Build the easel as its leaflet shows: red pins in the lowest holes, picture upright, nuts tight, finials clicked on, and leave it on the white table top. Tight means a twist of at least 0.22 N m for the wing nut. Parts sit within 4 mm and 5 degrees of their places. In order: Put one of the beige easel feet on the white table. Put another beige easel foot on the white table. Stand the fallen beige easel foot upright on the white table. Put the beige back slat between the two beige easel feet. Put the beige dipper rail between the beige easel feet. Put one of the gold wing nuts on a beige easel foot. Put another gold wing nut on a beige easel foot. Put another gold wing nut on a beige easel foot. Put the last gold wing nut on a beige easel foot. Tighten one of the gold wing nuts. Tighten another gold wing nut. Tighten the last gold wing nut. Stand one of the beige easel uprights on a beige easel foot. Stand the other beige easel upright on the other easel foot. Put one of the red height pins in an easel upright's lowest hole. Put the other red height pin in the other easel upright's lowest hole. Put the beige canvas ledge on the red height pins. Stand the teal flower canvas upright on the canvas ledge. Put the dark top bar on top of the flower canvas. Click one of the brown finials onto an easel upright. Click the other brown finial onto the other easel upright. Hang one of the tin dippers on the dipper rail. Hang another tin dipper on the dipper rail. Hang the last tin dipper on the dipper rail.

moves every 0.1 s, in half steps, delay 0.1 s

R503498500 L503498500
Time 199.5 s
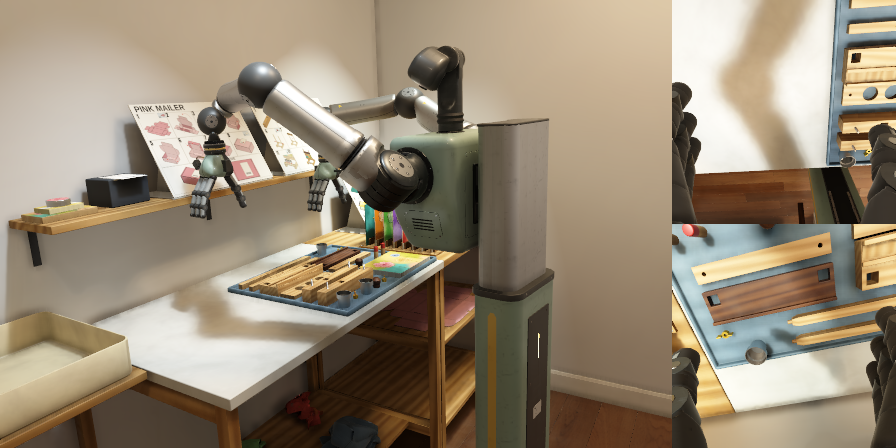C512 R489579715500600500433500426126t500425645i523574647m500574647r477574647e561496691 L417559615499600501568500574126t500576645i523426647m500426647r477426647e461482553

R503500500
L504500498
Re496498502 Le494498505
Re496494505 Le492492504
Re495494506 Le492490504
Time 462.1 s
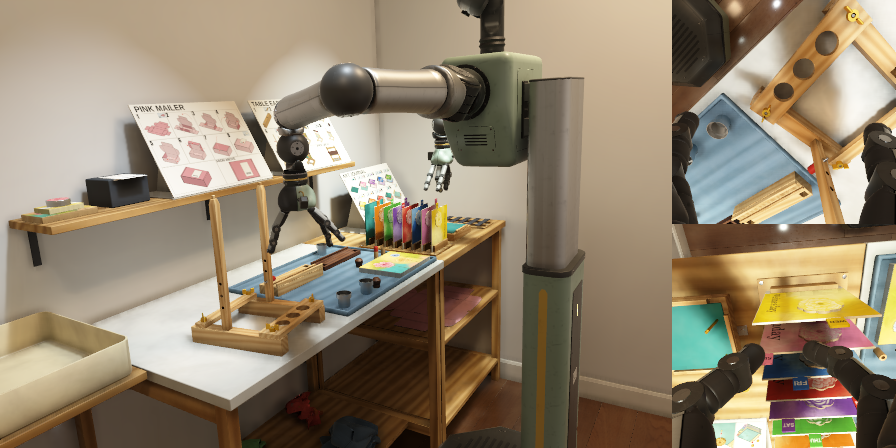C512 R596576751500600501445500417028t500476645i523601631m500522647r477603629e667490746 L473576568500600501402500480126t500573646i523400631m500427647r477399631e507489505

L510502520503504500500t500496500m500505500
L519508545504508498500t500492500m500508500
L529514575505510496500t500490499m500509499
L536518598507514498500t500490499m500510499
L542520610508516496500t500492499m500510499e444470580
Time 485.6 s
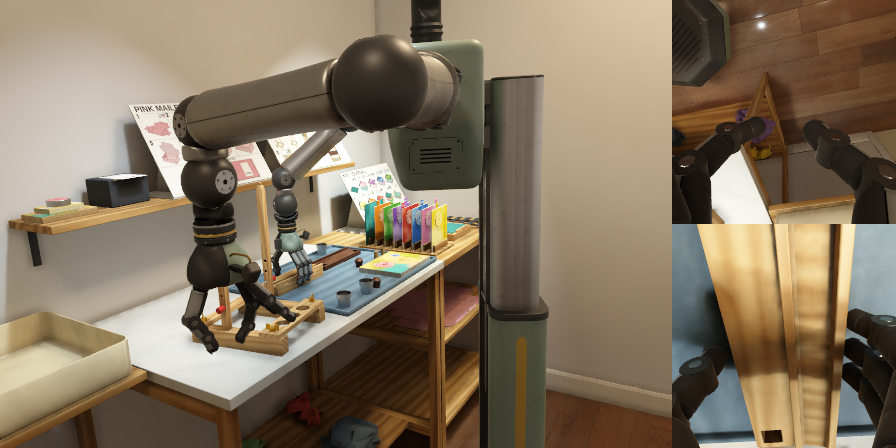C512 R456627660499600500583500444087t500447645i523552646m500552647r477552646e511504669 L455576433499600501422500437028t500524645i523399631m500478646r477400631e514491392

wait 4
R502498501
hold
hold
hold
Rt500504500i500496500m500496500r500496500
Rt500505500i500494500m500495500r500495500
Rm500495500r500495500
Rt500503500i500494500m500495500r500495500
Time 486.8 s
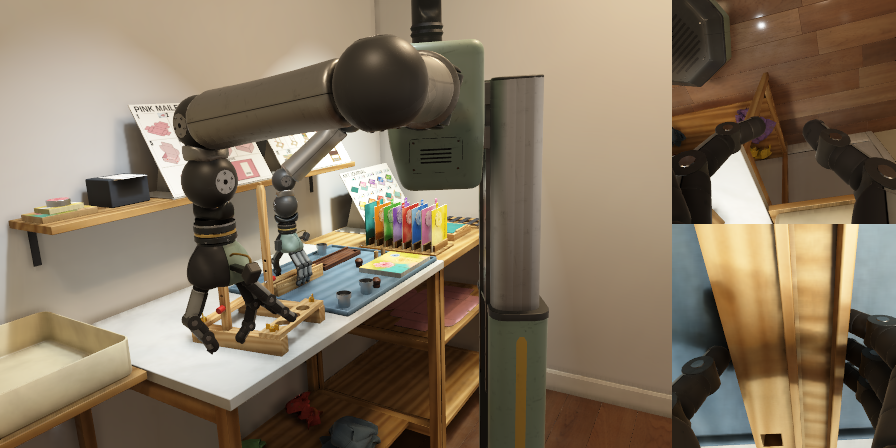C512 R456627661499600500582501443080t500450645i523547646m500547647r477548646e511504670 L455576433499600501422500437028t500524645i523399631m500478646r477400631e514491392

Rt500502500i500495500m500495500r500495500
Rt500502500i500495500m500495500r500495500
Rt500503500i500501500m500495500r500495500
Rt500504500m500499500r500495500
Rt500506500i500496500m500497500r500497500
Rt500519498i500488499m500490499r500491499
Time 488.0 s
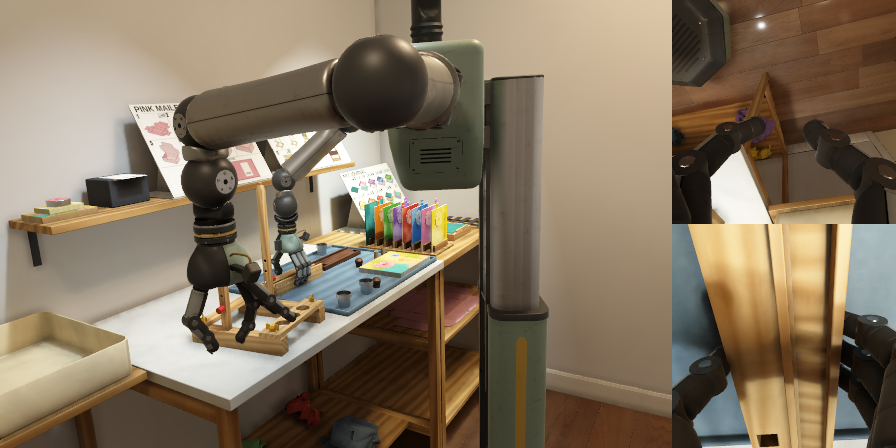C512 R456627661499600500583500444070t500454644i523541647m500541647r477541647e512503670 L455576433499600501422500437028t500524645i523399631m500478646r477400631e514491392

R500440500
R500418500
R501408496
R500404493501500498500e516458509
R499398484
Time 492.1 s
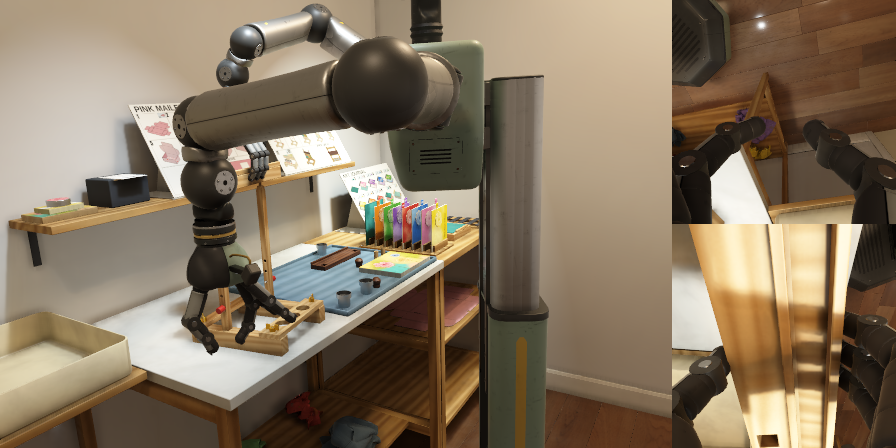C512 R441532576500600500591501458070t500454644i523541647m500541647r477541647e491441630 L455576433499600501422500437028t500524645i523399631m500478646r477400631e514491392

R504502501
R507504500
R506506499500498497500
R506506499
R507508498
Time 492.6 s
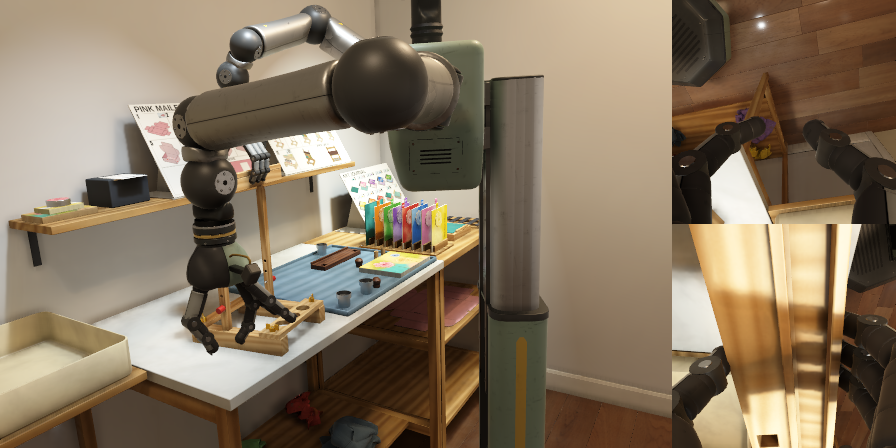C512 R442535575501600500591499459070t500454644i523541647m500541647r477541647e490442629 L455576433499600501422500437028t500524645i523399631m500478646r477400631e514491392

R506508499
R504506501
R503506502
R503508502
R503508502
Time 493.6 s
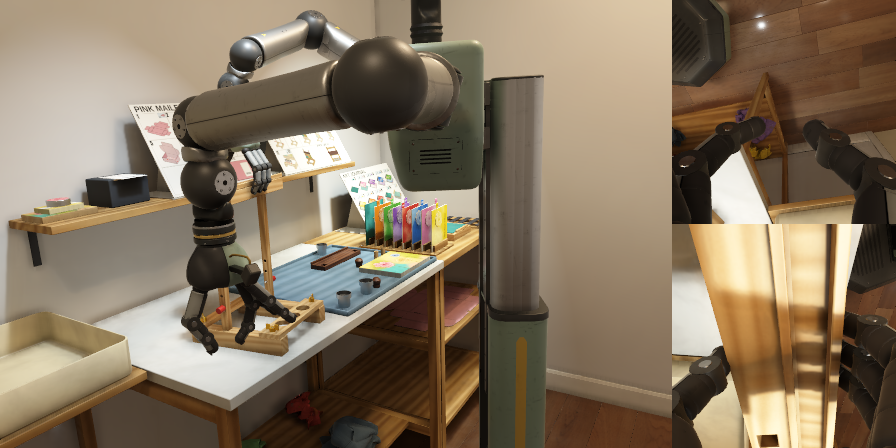C512 R442541575501600500591499459070t500454644i523541647m500541647r477541647e488445630 L455576433499600501422500437028t500524645i523399631m500478646r477400631e514491392

hold
R503498502
hold
hold
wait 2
R504496501
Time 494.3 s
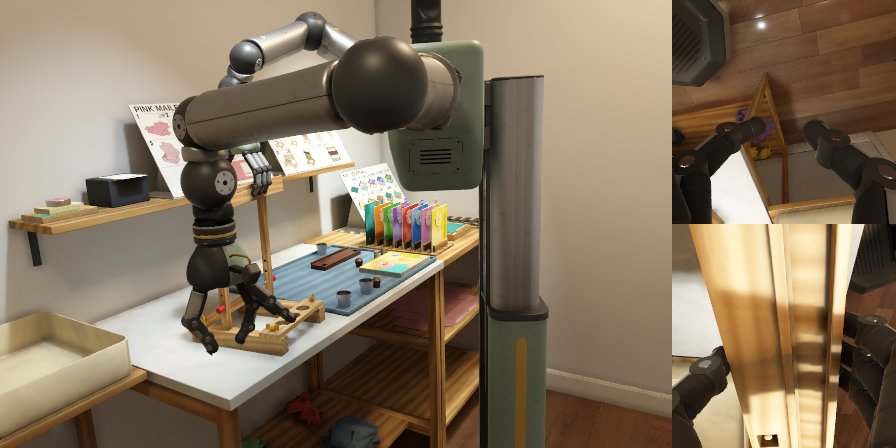C512 R442542575501600500591499459070t500454644i523541647m500541647r477541647e488446630 L455576433499600501422500437028t500524645i523399631m500478646r477400631e514491392

hold
hold
R503520502
R503546502
R502574501e472536494
R502588501e469544491
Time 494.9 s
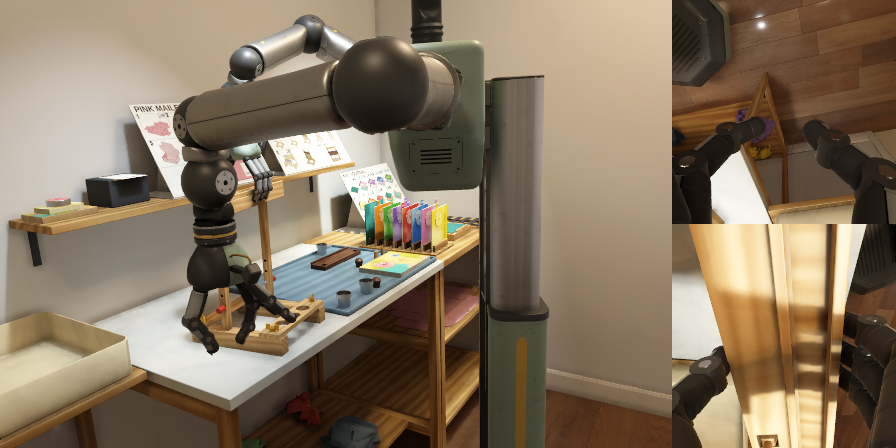C512 R442547575501600500591499459070t500454644i523541647m500541647r477541647e486449630 L455576433499600501422500437028t500524645i523399631m500478646r477400631e514491392

R503596502e466552492
R503598502e466558489
R503596502e468560489
R504598501e470564487
R502596501e472562484
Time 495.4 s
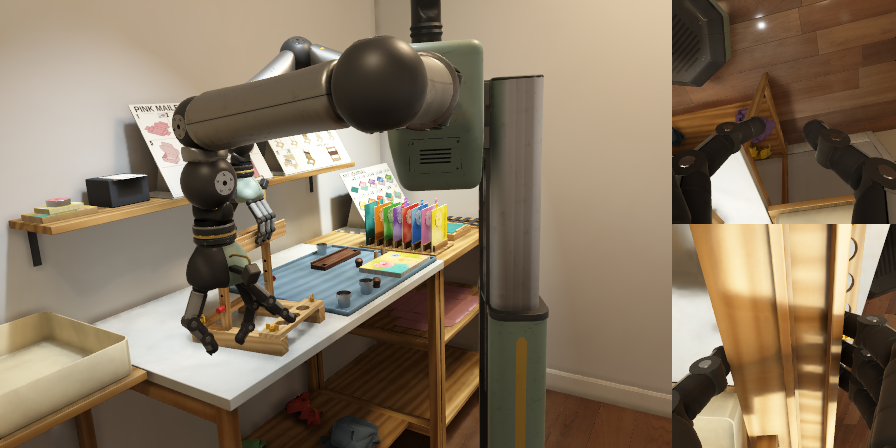C512 R442577575501600500591499459070t500454644i523541647m500541647r477541647e476466628 L455576433499600501422500437028t500524645i523399631m500478646r477400631e514491392

R503592502e475564483
R503580502e482570497
R503564502e487566497
R503544502
R503526502
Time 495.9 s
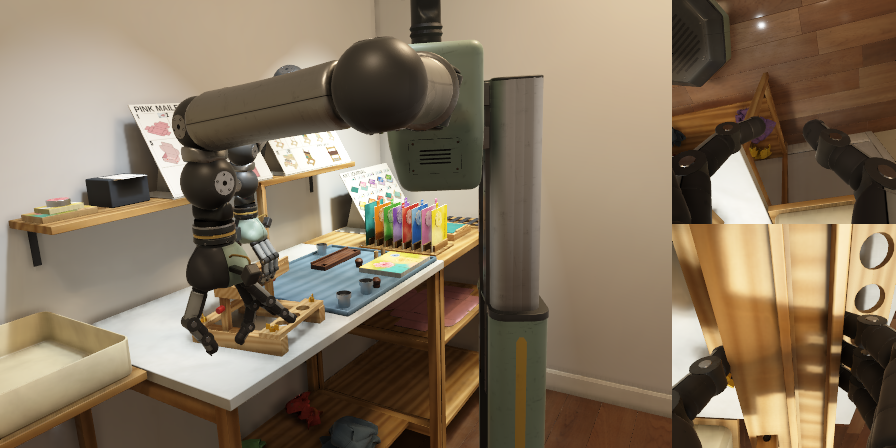C512 R442599575501600500591499459070t500454644i523541647m500541647r477541647e471482626 L455576433499600501422500437028t500524645i523399631m500478646r477400631e514491392

R503510502
hold
hold
hold
hold
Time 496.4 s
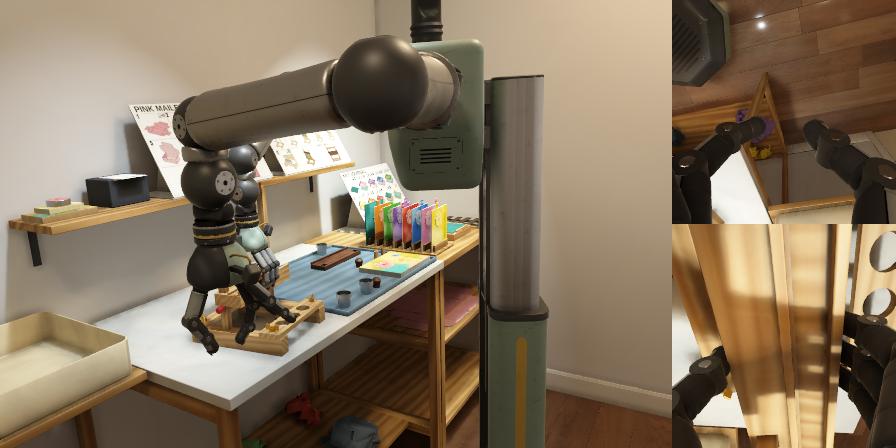C512 R442602574501600500591499459070t500454644i523541647m500541647r477541647e471483626 L455576433499600501422500437028t500524645i523399631m500478646r477400631e514491392

Lt500507503i500501501m500492503r500501501
Lt500524505i500510507m500479504r500510507
Lt500537503i500515510m500462502r500515510
Lt500542498i500519511m500461498r500519511
Li500517509m500473497r500517509
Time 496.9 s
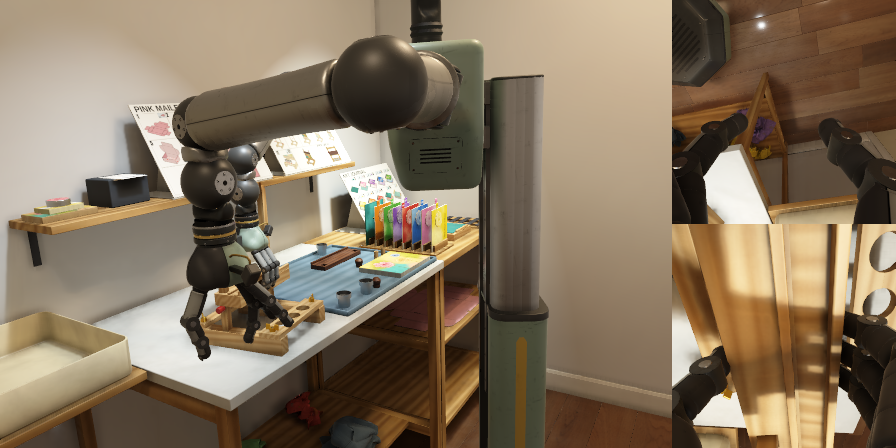C512 R442602574501600500591499459070t500454644i523541647m500541647r477541647e471483626 L455576433499600501422500437082t500549650i523411639m500450651r477411640e514491392

Lm500483496
Lt500510497
Lt500506498i500503501
hold
R502500501t500520498i500489499m500489499r500489499 Lm500499500r500501500
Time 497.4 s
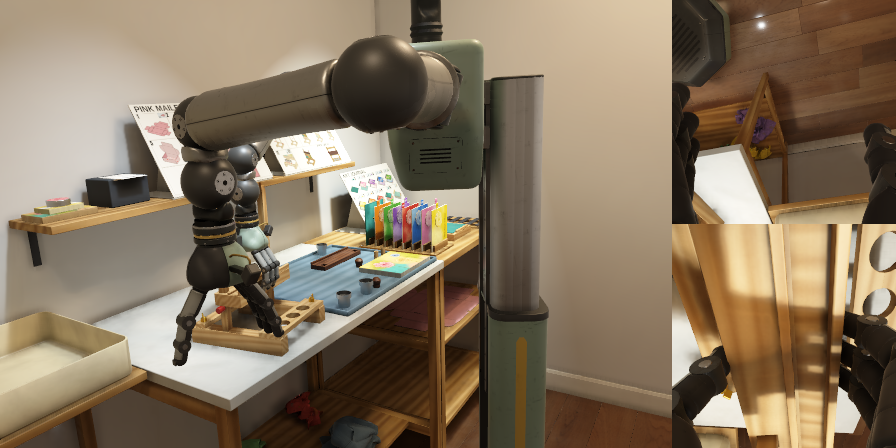C512 R442602574501600500591499459070t500454644i523541647m500541647r477541647e471483626 L455576433499600501422500437126t500574645i523426647m500427647r477425647e514491392

Rt500502500i500499500m500499500r500499500
Rt500499500i500501500m500501500r500501500
hold
Rt500499500i500501500m500501500r500501500
Ri500501500m500501500r500501500
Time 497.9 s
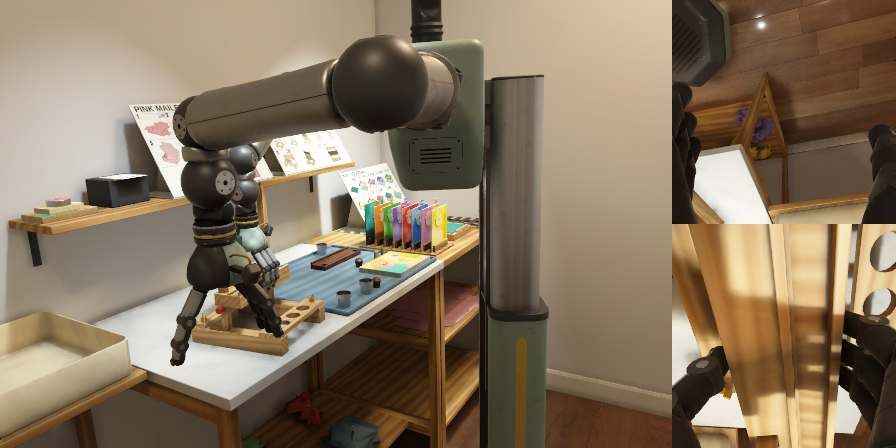C512 R442602574501600500591499459074t500452644i523543647m500543647r477543647e471484626 L455576433499600501422500437126t500576645i523426647m500426647r477426647e514491392

Rt500496500i500504500m500504500r500504500
Rt500492500i500509500m500509500r500509500
Ri500510500m500510500r500509500
Rt500496501i500507500m500507500
Rm500503500
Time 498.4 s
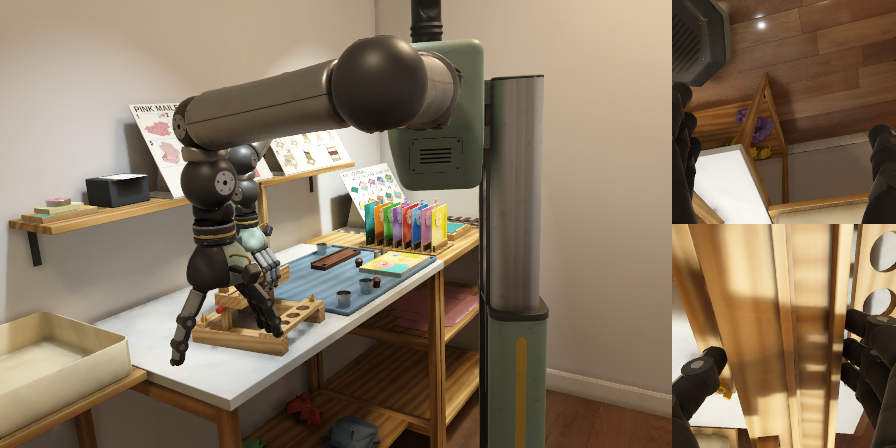C512 R442602574501600500591499459090t500445645i523552647m500552647r477552647e471484626 L455576433499600501422500437126t500576645i523426647m500426647r477426647e514491392

hold
hold
hold
R503488502
R503464502
R512440497
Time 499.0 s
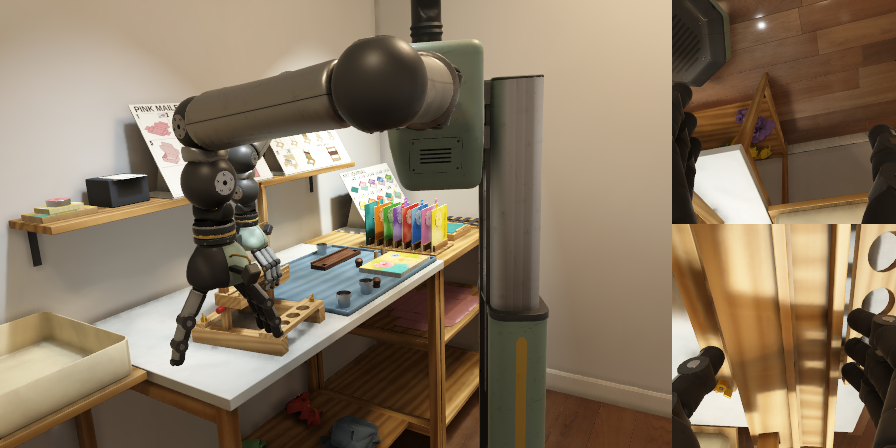C512 R442599575501600500591499459092t500444645i523554647m500554647r477553647e472481627 L455576433499600501422500437126t500576645i523426647m500426647r477426647e514491392

R531424489
R557422478
R580430465e512454501
R586444463e508462496
R577454468e504472491
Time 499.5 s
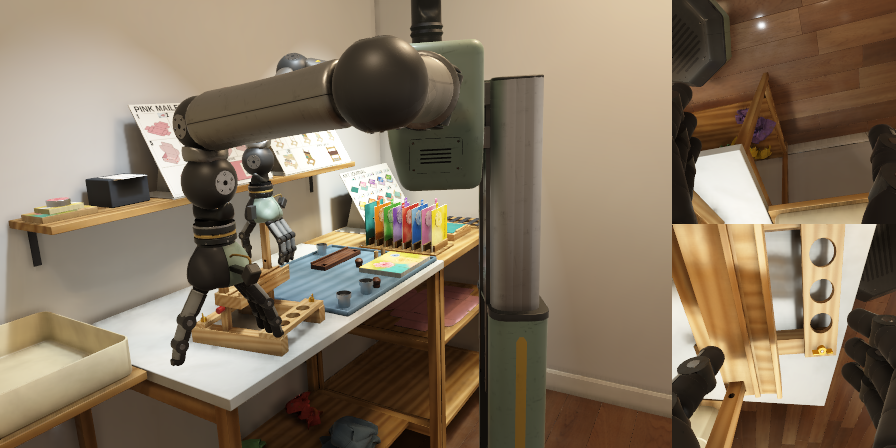C512 R456581569500600500591500459092t500444645i523554647m500554647r477553647e475471629 L455576433499600501422500437126t500576645i523426647m500426647r477426647e514491392

R558464477e503478492
R539476485e502482491
R526486492e499492494
hold
hold
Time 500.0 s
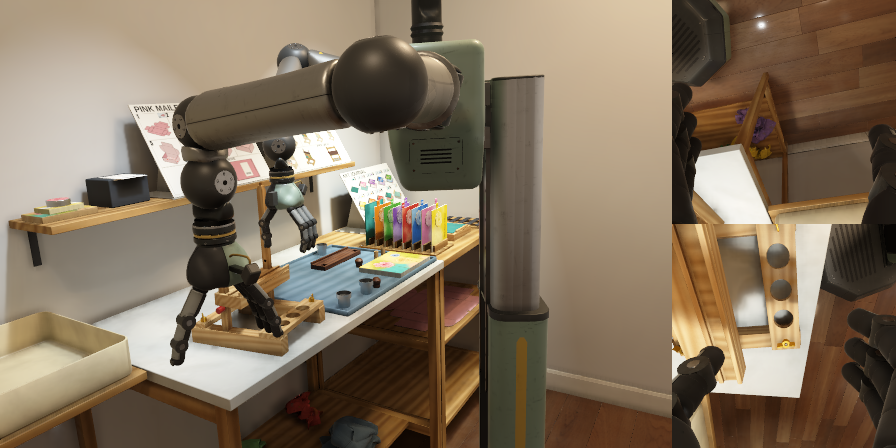C512 R467574563501600500591499459092t500444645i523554647m500554647r477553647e476465627 L455576433499600501422500437126t500576645i523426647m500426647r477426647e514491392

R502500501
hold
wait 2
B499493494
B498481482
B496466469
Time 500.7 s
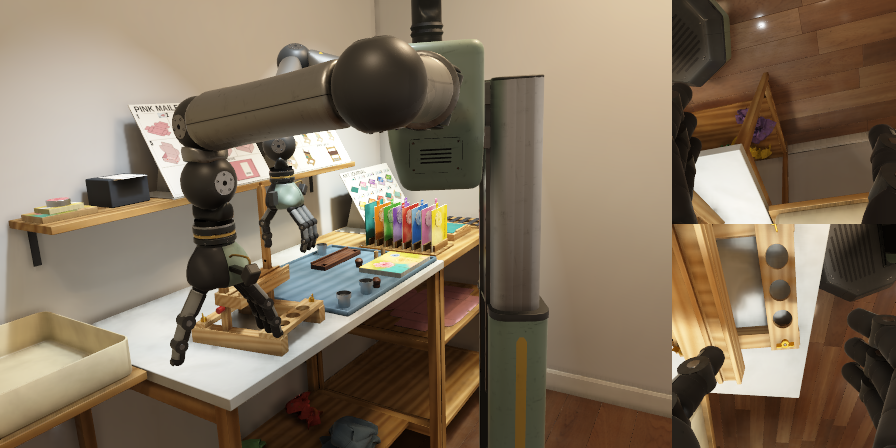C512 R468574565501600500591499458092t500444645i523554647m500554647r477553647e479466633 L454577435499600501421500438126t500576645i523426647m500426647r477426647e512491397

B494454458
B493446450
B492442445
B491441445
B492446449
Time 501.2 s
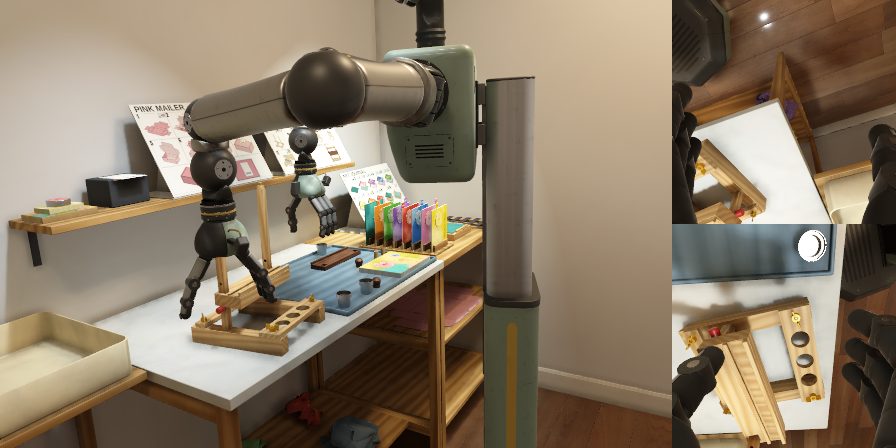C512 R483574610501600499582499442092t500444645i523554647m500554647r477553647e508466675 L447576485499600501412500453126t500576645i523426647m500426647r477426647e496491437

B494455457
B495466467
B497479480
hold
hold
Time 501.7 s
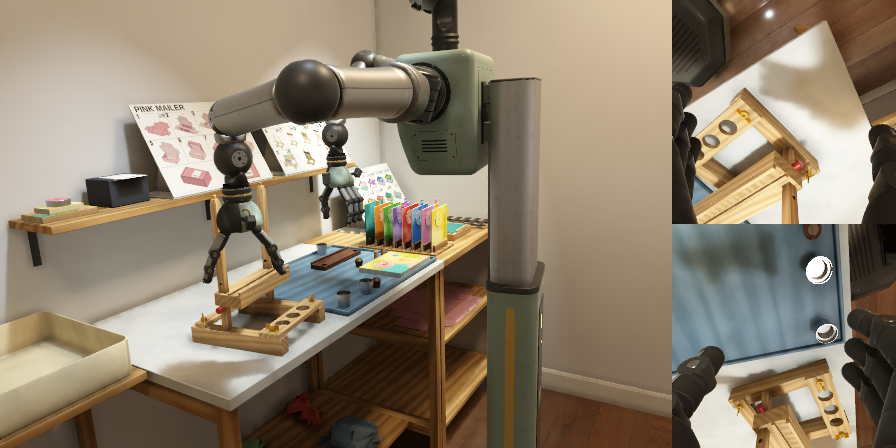C512 R500574638500600499574499433092t500444645i523554647m500554647r477553647e527466695 L448576518499600500407499464126t500576645i523426647m500426647r477426647e491491459

hold
hold
hold
hold
hold
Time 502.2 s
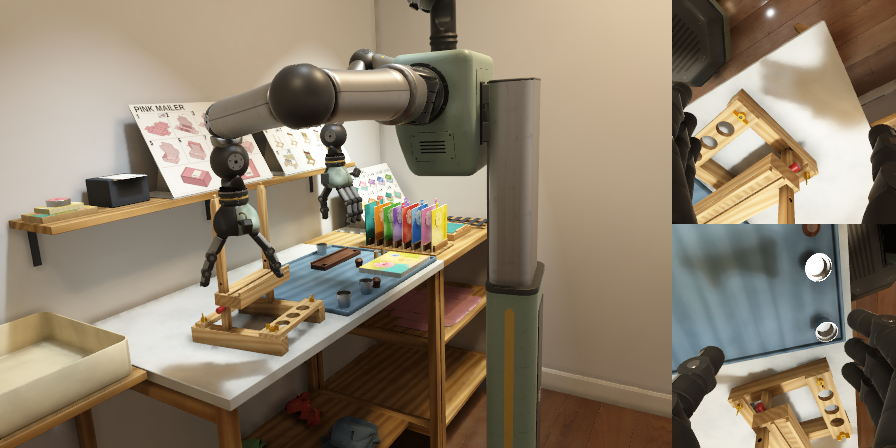C512 R498574636501600500574499433092t500444645i523554647m500554647r477553647e527466695 L447577516500600501407500464126t500576645i523426647m500426647r477426647e490491459

hold
hold
hold
R514512518t500498500i500502500m500503500r500503500
R528526542500498500500t500494500i500506500m500506500r500507500
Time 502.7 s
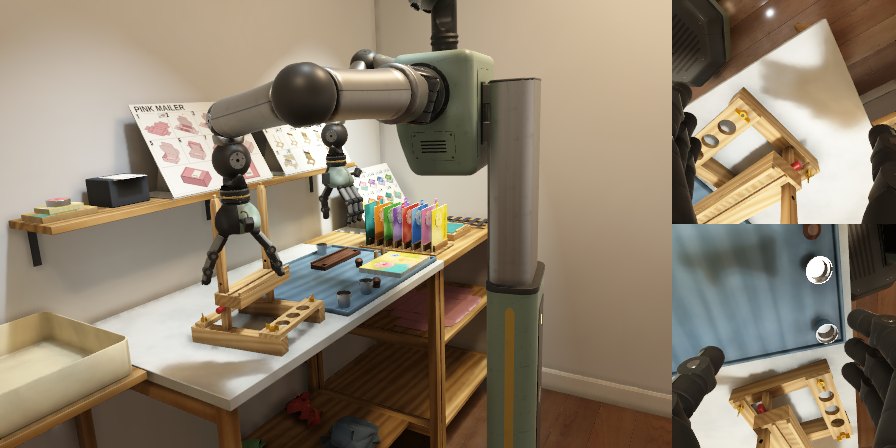C512 R499574636501600500574499433092t500444645i523554647m500554647r477553647e527466695 L447576516500600501407500464126t500576645i523426647m500426647r477426647e490491459

R544542564499496502500t500491500i500509500m500509500r500509500
R555552577499494502500t500489500i500511500m500510500r500511500
R562560587500492500500t500489500i500511500m500511500r500511500
R562562590502494501500t500489499i500511499m500511499r500509500e587574574
R564564591502494501500t500487497i500510498m500511498r500510498e605588573
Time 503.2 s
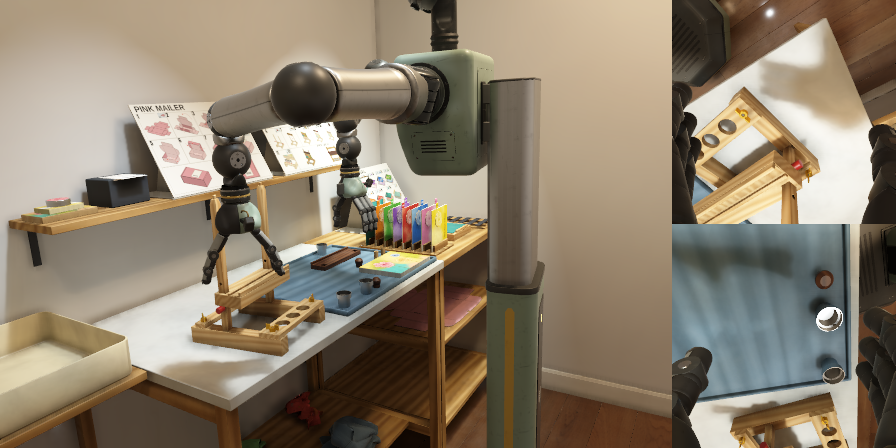C512 R511588656501600499577499437120t500431646i523569647m500569647r477569647e545479713 L447576517499600501407500464126t500576645i523426647m500426647r477426647e490491459

R565566593502494501500t500490497i500510496m500510496r500511496e620580564
R562564593502494501500t500487494i500511494m500510494r500511494e616560546
R562564593502492501500t500487493i500511493m500511493r500511493e619554533
R560564586t500487491i500512492m500512492r500512492e611546522
R557562581502494501500t500488490i500512492m500512492r500512492e599536512
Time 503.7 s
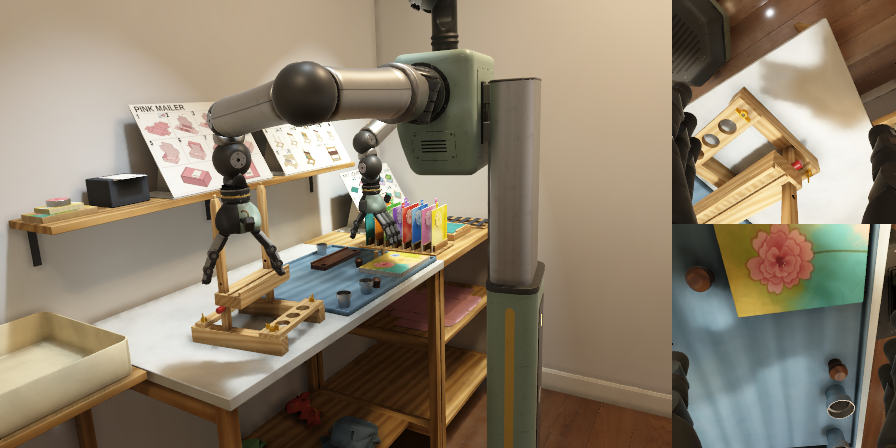C512 R528606681500600500581500441126t500413639i523585640m500585640r477585640e577496725 L447576517499600501407500464126t500576645i523426647m500426647r477426647e490490459

R539558560r500509494e563532503
R525556539500496500500
R513546520
R507532508
R503514500
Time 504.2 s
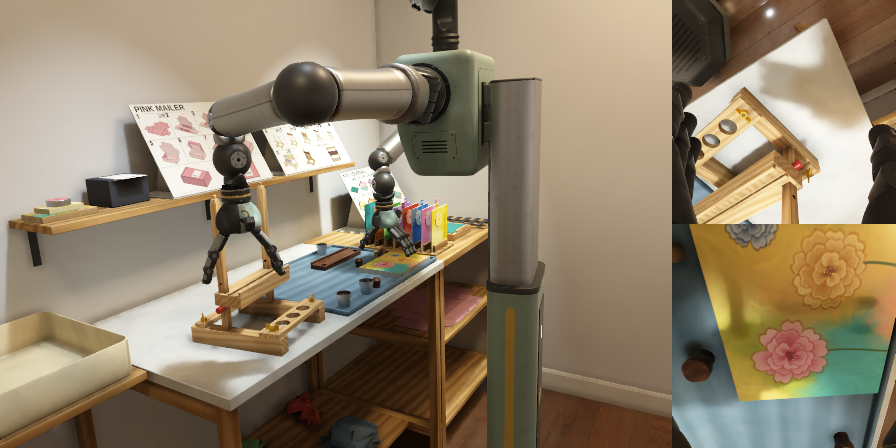C512 R536621694500600500583500444126t500404631i523595633m500595633r477595633e585503725 L447576517499600501407500464126t500576645i523426647m500426647r477426647e490491459

hold
R501498498
hold
hold
hold
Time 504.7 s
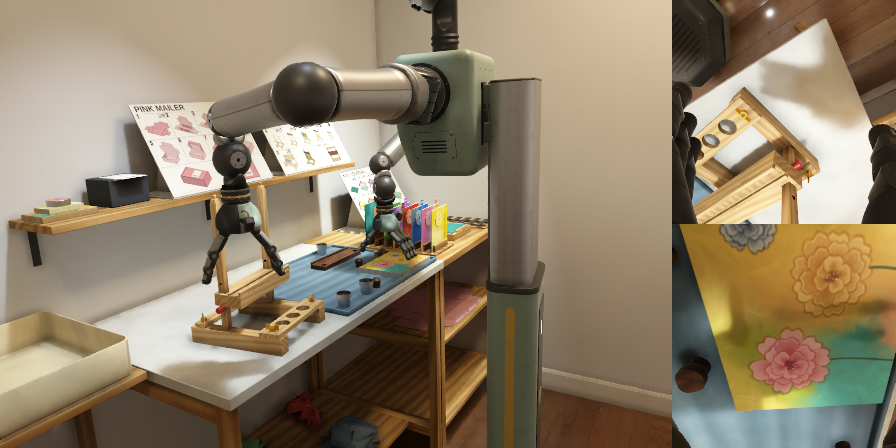C512 R536622694500600500583500444126t500404630i523595633m500595633r477595633e585503725 L447576517499600501407500464126t500576645i523426647m500426647r477426647e490491459

R500500500
R500500500
hold
R501498498
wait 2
R512512494
R523526487499500502500
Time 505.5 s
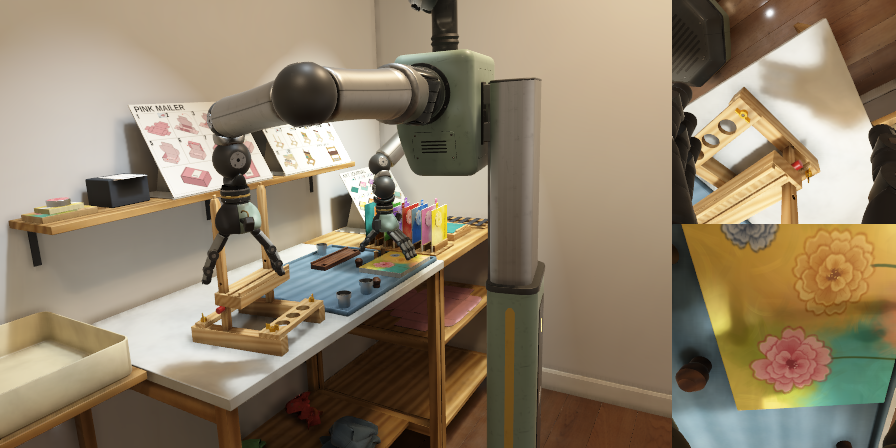C512 R536623694499600500583500444126t500404630i523595633m500595633r477595633e585503725 L447576517499600501407500464126t500576645i523426647m500426647r477426647e490491459

R521532489
R512530494
R496520502e492516497
R486512509e494514498
R487512510
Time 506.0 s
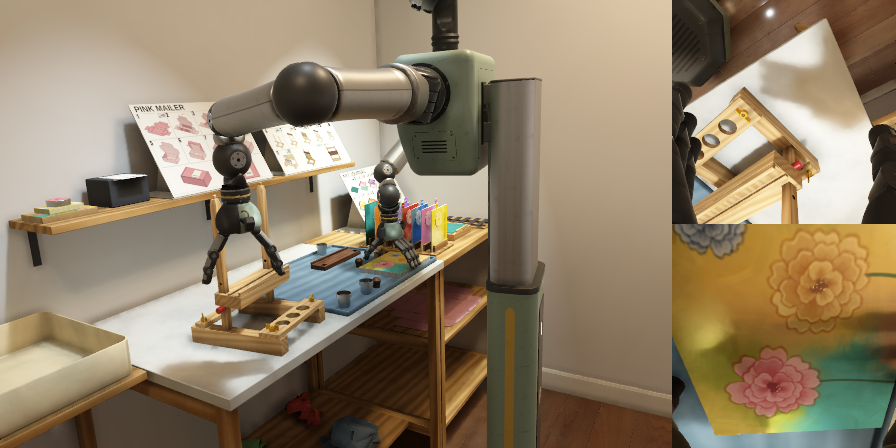C512 R538630692499600499583500444126t500404630i523595633m500595633r477595633e584508724 L447576517499600501407500464126t500576645i523426647m500426647r477426647e490491459

R491514508
R495510504
hold
hold
hold
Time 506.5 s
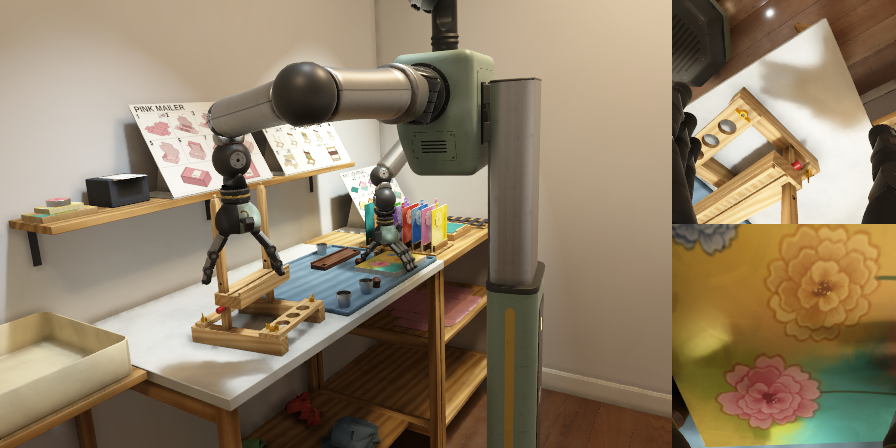C512 R536632694499600499583500444126t500404630i523596633m500595633r477595633e583509724 L447576517499600501407500464126t500576645i523426647m500426647r477426647e490491459

hold
hold
R503498500
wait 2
R503500500t500501501i500498501m500498501r500499500 Lt500498500i500502500m500502500r500502500
Rt500505504i500495503m500495504r500495503 Lt500494500i500505500m500505500r500505500
Ri500495503m500495504r500495503 Lt500491500i500508500m500508500r500508500
Rt500505504i500499500m500499500r500495503 Lt500490500i500509500m500510500r500509500
Rt500504504i500501499m500503498r500496503 Lt500490500i500510500m500510500r500510500
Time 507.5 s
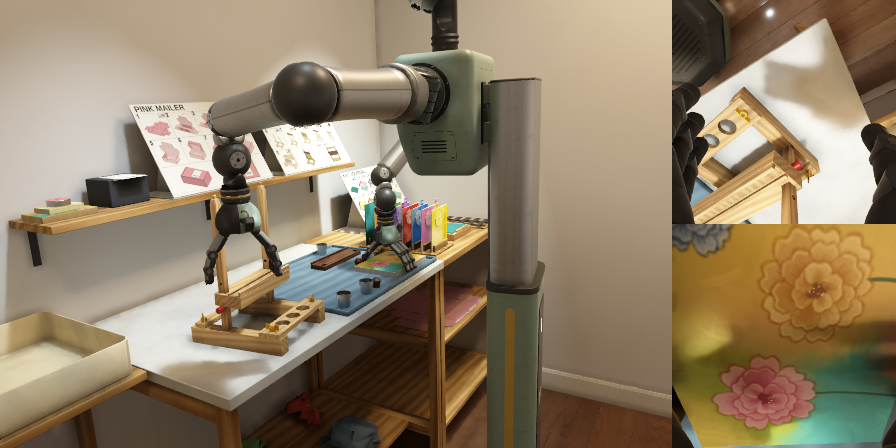C512 R536632693499600499583500444126t500407633i523592635m500592636r477591635e583509724 L447576517499600501407500464117t500568645i523433647m500433647r477433647e490491459

Rt500504504i500502499r500495504 Lt500492500i500510500m500510500r500510500
Rt500503502i500498502m500496503r500499501 Lt500494500i500511500m500510500r500511500
Rt500510505i500493504m500491505r500495503 Lt500494500i500511500m500511500r500511500
Rt500517508i500490506m500487507r500490505 Lt500494500i500511500m500511500r500511500
Rt500519509i500490506m500489506r500488506 Lt500493500i500511500m500511500r500511500
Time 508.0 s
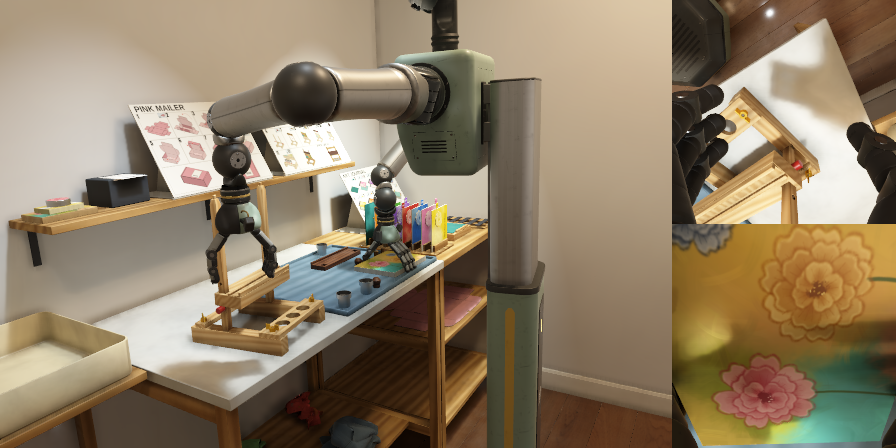C512 R536632694499600499583501444126t500411636i523591636m500590636r477590637e583509724 L447576517499600501407500464090t500558646i523450647m500450647r477450647e490491459

Rt500519509i500489506m500488506r500487506 Lt500492500i500511500m500511500r500511500
Lt500491500i500511500m500511500r500511500
Lt500490500i500511500m500512500r500511500
Ri500490505 Lt500490500i500505500m500505500r500505500
Lt500490500i500505500m500505500r500505500
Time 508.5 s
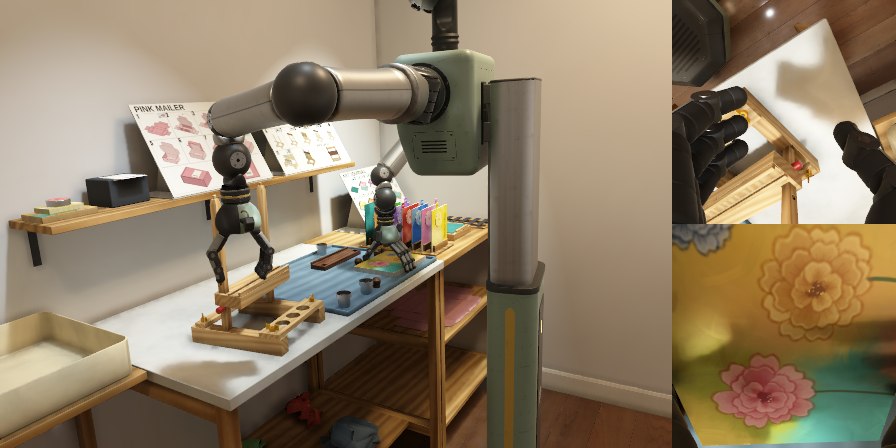C512 R536632693499600499583500444126t500411636i523589637m500589637r477588637e583509724 L447576517499600501407500464060t500545646i523467647m500467647r477467647e490491459

Lt500491499
Lt500490499
Lt500498499i500503499m500503499r500503499
Lt500492499i500506499m500506499r500506499
Lt500498500i500501500m500501500r500501500
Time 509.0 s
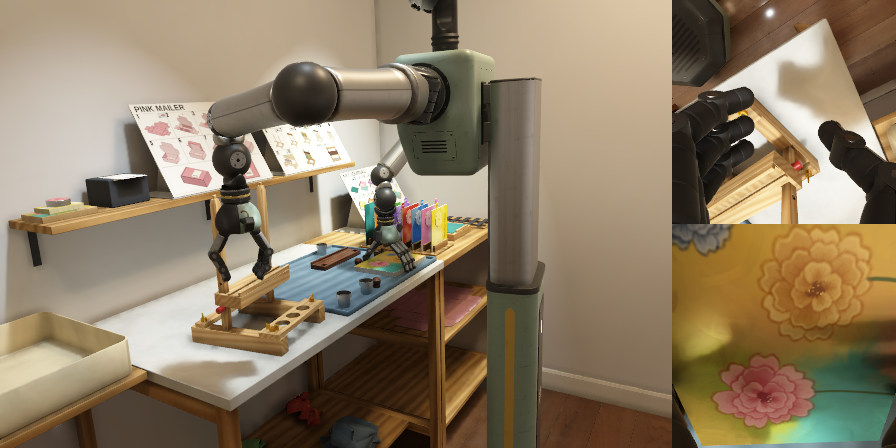C512 R536632693499600499583500444126t500411636i523589636m500589637r477588637e583509724 L447576517499600501407500464046t500535645i523471646m500471646r477471646e490491459

Lt500497500i500501500m500501500r500501500
Li500498500m500497500r500498500
Li500498500m500498500r500498500
hold
R502496501 L504498505
R502478501 L510498523507492498500
R500454500 L518498546513484493500
R500430500 L527496573523476487500
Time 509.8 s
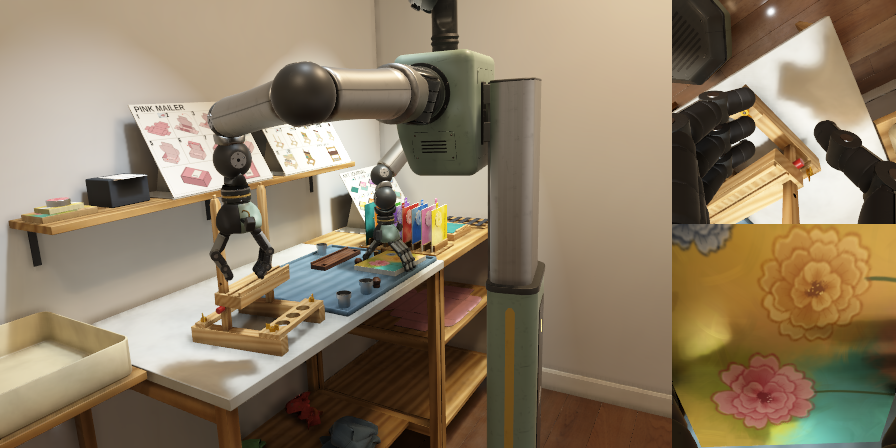C512 R536629694499600499583500444126t500411636i523589637m500589637r477588637e585507725 L448576520501600504408503460044t500532645i523470647m500470646r477470647e489490460

R500418497500494500500 L533496595529470485500
R489424484496474499500 L537498609532464481500
R479438469491454496500 L540498616534462478500
R469450461488440493500e449478501 L539498618535464474500
R466456459485436493500 L539500620535464471500
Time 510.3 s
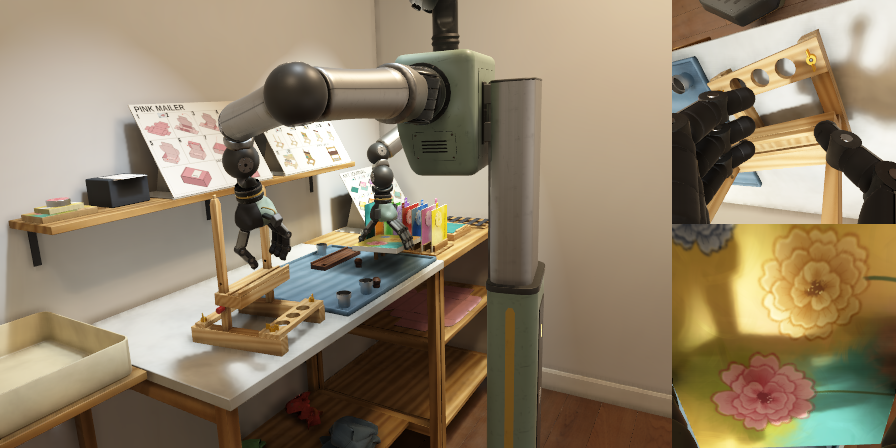C512 R533610689501600494594497466126t500411636i523589637m500589637r477588637e584499725 L458576549512594533427531439044t500532645i523470647m500470646r477470647e485491463

R467458457484436495500i500492504m500490505r500487506 L540500619533466470500
R468458456481436498500 L541500617531466469500e473510525
R470458457480436500500 L541498617531468466500e466514532
R469458459479436501500 L542498620531470463500e462522539
R469458459479438501500 L540500619530472460500e460530545
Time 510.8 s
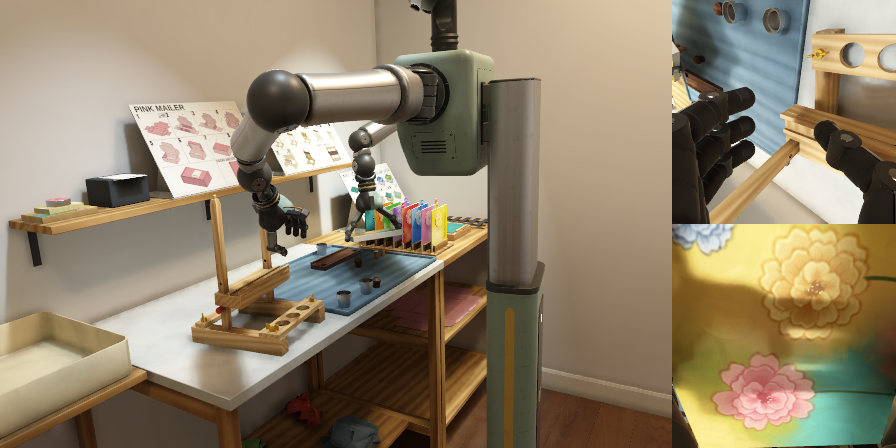C512 R525600678510598483597494521126t500411636i523589637m500588637r477588637e573496725 L467576579522577560458563435044t500532645i523470647m500470646r477470647e478493469

R467458457478438503500 L539500618530472460500e458538551
R467458457475438506500 L539502618529476459500
R472460458476440509500 L540502616527480458500
R472458458474442511500 L540500616527480458500
R475462461476446509500e453480479 L539504610523482460500
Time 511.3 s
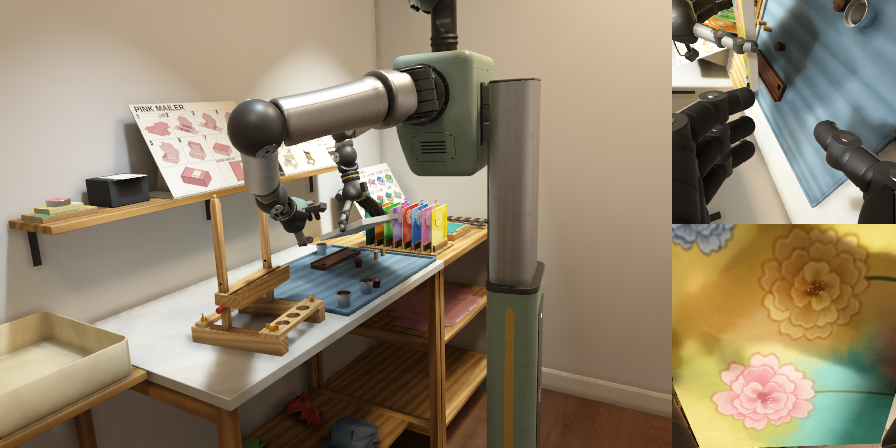C512 R515588665521593470564510576126t500411636i523589637m500588637r477588637e558491721 L479575615531544584505588452044t500532645i523470647m500470646r477470647e465509488

R477468467480456507500 L532506593517488471500
R482474474482464507500 L527508573511492483500
R489482482488476506500 L520508550506494492500
R494488488492484504500 L513506533e493518535
L508504516
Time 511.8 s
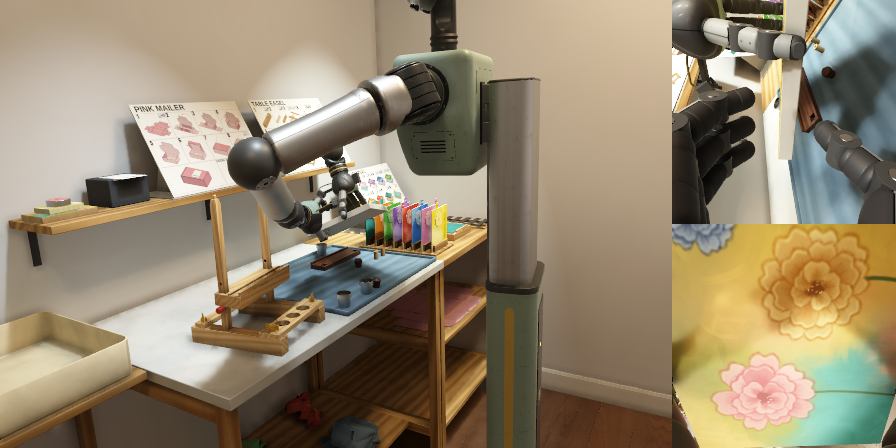C512 R510581658527589463534527590126t500411636i523589637m500588637r477588637e551488717 L486577636531528591527589463044t500532645i523470647m500470646r477470647e462521503

hold
R501498498 L501500498500500500500
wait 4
Rt500518508r500486507 L503500500
hold
hold
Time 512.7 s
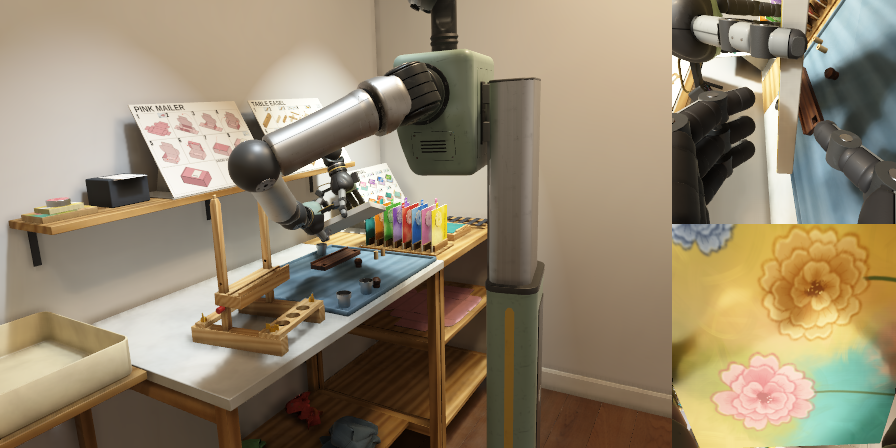C512 R509581658527589463532528591126t500411636i523589637m500588637r477587638e551488717 L486578638531528591527589464044t500532645i523470647m500470646r477470647e462521504

L501498498
hold
L502502507501502498500t500497500i500503500m500503500r500503500
L506510522501504496500t500496500i500505500m500505500r500505500
L512514534500504493500t500495500
L515514539t500496500i500505500m500505500r500505500
